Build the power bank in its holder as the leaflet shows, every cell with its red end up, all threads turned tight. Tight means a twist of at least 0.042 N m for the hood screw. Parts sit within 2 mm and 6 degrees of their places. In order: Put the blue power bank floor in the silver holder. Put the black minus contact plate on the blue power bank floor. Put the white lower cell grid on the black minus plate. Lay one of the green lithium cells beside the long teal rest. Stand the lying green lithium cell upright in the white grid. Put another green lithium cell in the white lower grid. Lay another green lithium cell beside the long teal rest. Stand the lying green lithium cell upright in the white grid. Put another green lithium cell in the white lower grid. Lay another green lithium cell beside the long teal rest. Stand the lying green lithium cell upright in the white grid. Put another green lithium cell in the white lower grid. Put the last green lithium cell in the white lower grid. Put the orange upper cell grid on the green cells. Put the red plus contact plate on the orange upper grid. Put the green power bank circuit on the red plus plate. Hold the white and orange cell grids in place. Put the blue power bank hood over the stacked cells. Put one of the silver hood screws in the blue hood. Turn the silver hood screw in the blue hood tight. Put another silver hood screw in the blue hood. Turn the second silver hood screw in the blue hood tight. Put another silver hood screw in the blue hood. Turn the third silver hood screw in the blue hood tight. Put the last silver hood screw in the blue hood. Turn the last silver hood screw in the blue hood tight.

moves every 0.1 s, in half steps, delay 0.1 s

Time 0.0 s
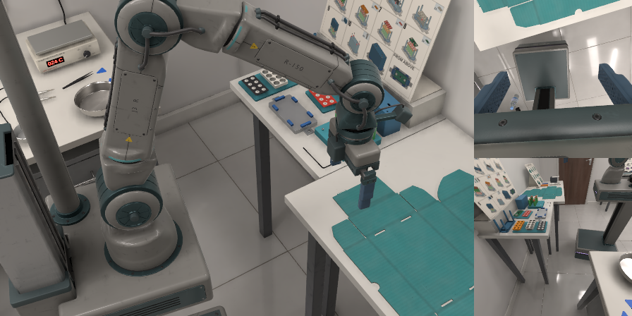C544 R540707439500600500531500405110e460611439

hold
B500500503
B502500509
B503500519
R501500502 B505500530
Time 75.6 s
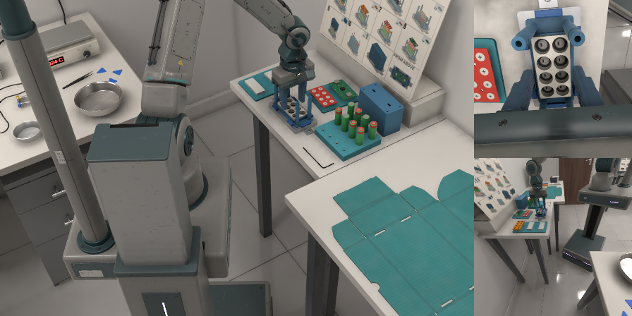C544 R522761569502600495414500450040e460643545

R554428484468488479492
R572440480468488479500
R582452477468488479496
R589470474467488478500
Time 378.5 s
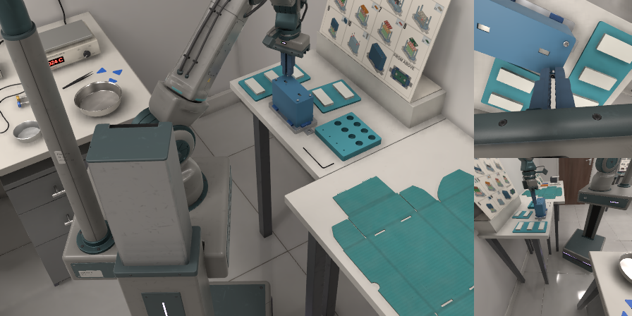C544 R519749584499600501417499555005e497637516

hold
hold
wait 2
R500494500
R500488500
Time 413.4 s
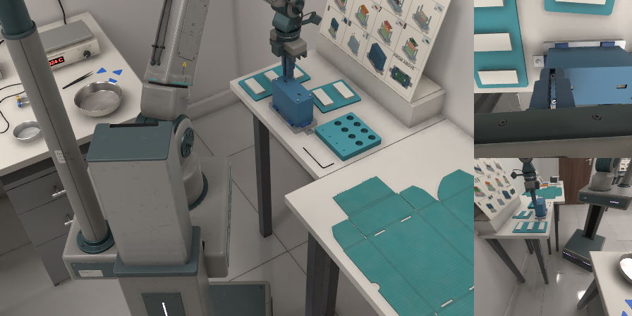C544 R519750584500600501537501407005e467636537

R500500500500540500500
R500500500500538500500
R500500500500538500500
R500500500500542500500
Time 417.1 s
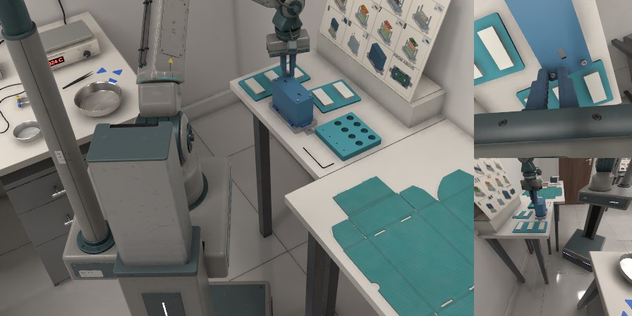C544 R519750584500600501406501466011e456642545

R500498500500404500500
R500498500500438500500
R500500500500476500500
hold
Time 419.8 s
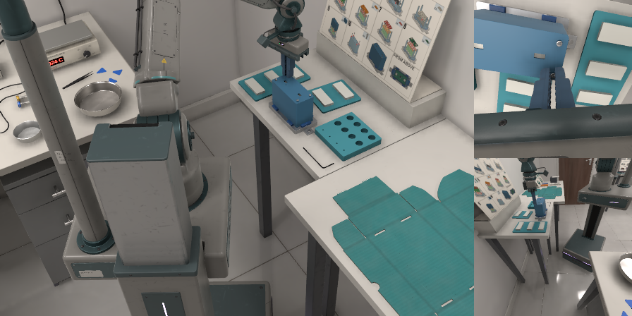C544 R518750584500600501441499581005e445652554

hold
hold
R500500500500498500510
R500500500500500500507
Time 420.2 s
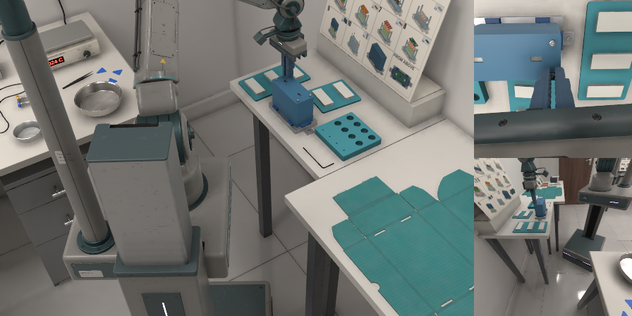C544 R519750584500600501445499583005e445652553

hold
hold
R500498500
R500488500500498500500
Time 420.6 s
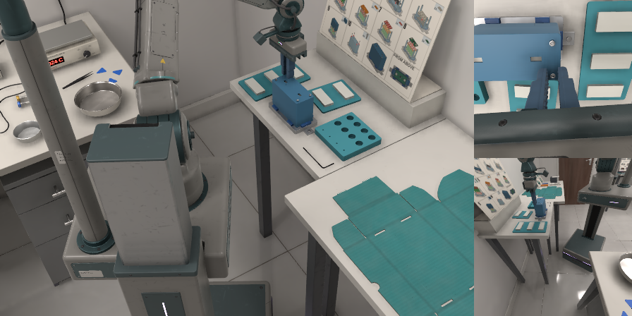C544 R518750584500600501445499583012e445652553

R499474498500496500511
R494454496500488500500
R488440493500478500523
R476432487500470500500
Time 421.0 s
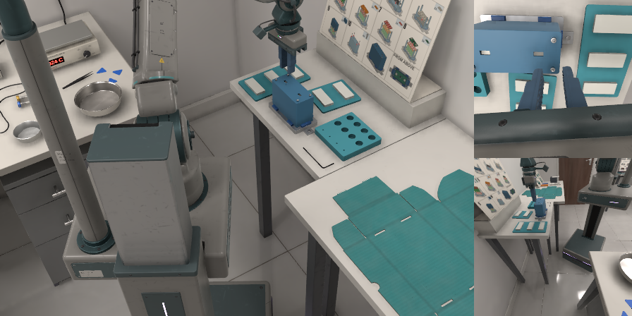C544 R517741583500600501438499578040e444647549

R467432480500468500500e470452459
R462442480498470501500e468458460
R463456482498476501500
R474474486500482500500
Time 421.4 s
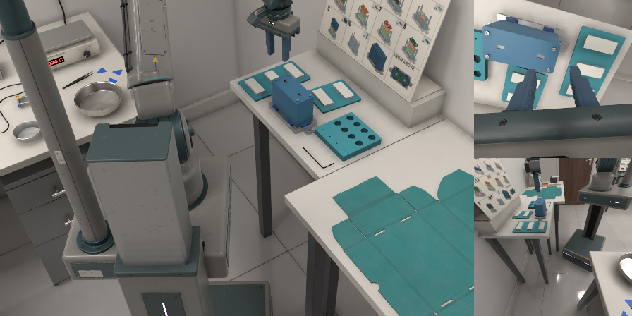C544 R510729579500600501423499563040e438638541

R482488489500488500500
R491496495
hold
R500500500
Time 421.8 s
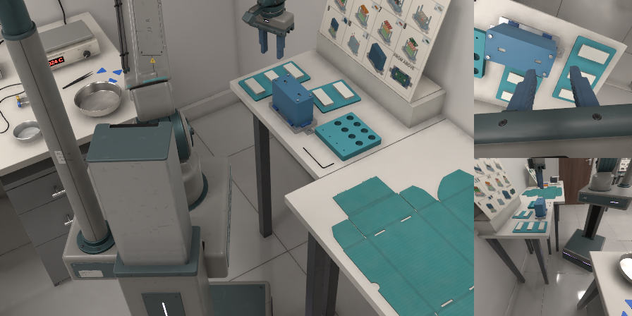C544 R508727578500600501419499559040e436635538

hold
hold
hold
hold
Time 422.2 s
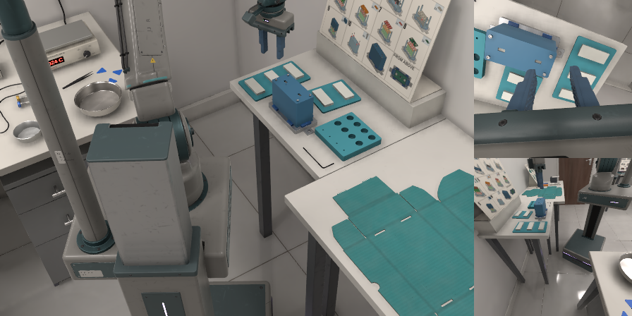C544 R508727578500600501419499559040e436635538

hold
hold
hold
hold
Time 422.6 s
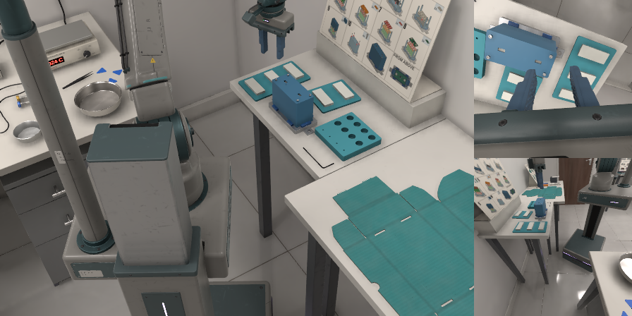C544 R508727578500600501419499559040e436635538

done
